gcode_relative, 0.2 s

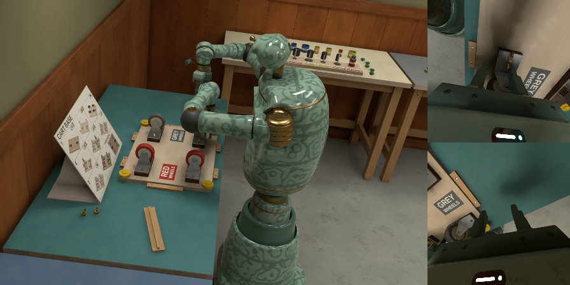R 392 -347 157, 1 0 -100, -30 -96 0, 52. L 341 -109 69, -1 0 -100, 100 0 -1, 45. Base. Camera 306 1670 1073, -1 -86 -50, -99 -6 12

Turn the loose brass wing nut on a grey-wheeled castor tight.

T2 G91 G1 X-13.6 Y2.2 Z0.6 A0.0 B0.0 C0.0 S44.8
